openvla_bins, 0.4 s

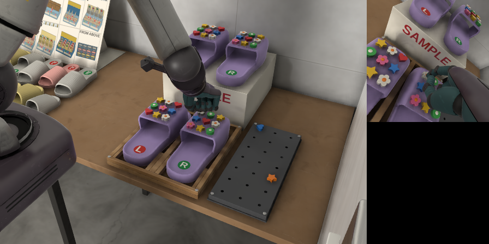R 31 -7 952, -2 83 56, 46 -48 74, 0, tips 33 78 94, 28 106 123, 6 40 64, -10 38 58, -22 38 54. Base. Camera 656, 0 -80 -59

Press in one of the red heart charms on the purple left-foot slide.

116 124 133 128 128 128 0 128 128 128 129 129 128 128 128 128 128 128 128 128 128 128 128 128 128
